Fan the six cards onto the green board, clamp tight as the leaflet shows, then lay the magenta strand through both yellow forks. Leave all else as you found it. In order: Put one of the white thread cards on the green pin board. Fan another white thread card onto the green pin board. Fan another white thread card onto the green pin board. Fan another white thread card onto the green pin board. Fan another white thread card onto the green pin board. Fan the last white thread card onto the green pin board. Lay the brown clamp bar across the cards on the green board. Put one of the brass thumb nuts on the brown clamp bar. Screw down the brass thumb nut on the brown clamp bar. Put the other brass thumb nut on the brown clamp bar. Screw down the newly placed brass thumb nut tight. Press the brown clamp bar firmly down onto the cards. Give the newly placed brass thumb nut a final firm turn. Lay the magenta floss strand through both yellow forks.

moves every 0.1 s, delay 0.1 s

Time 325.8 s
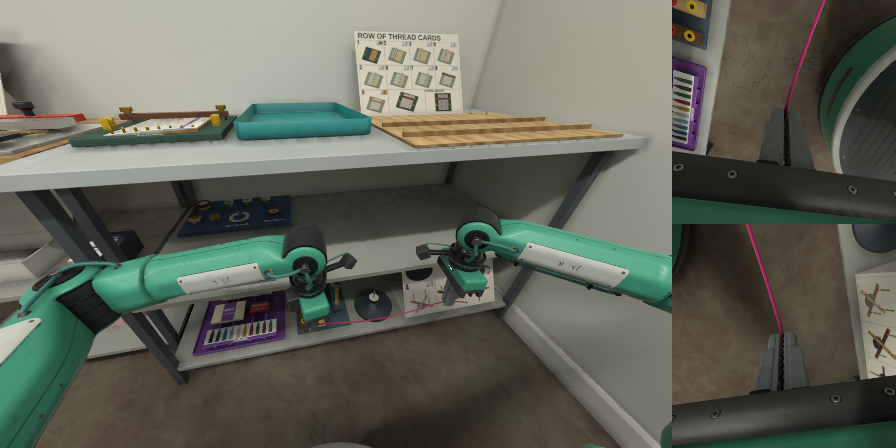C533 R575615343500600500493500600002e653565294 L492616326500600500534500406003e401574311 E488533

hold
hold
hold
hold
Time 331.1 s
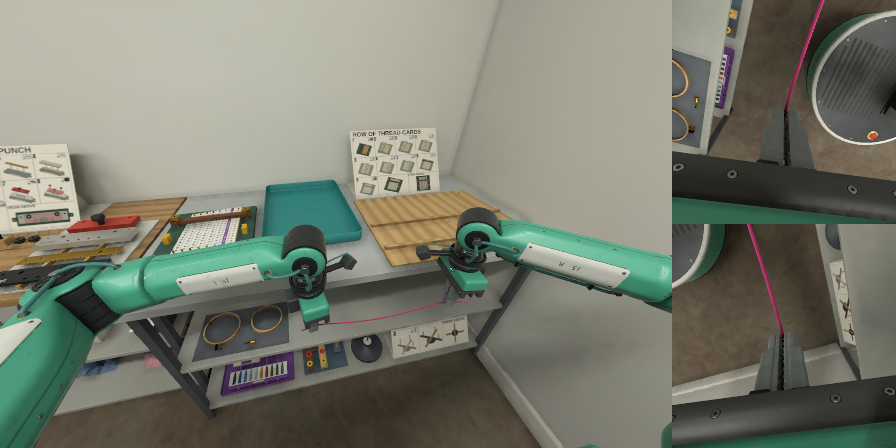C533 R575616343500600500493500600002e653565293 L492616325500600500534500406003e401574310 E488533

hold
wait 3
E501499
E513498
E539495
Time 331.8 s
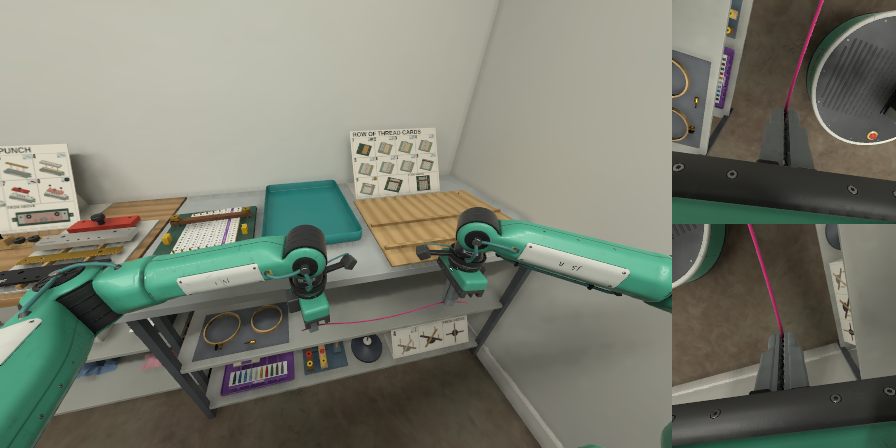C533 R575616343500600500493500600002e653565293 L492616325500600500534500406003e401574311 E488533

E572491
E597487
E605486
E592488
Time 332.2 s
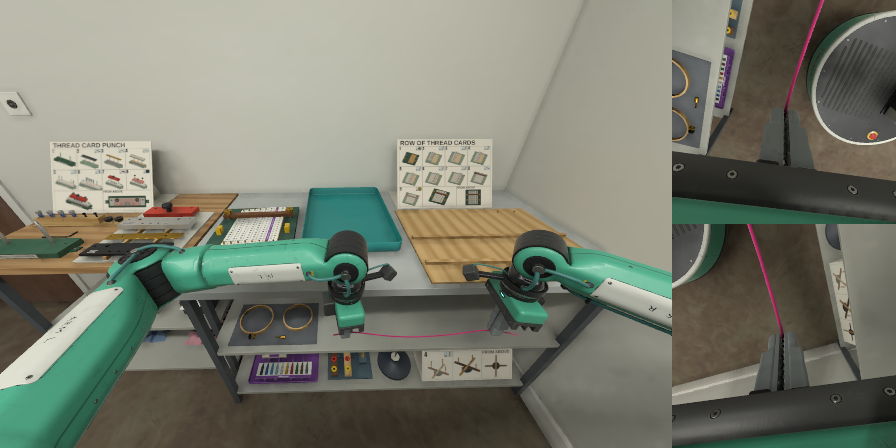C530 R605616317500600500523500597002e665566247 L521617324500600500505500400003e429575337 E505531

E561492
hold
hold
hold
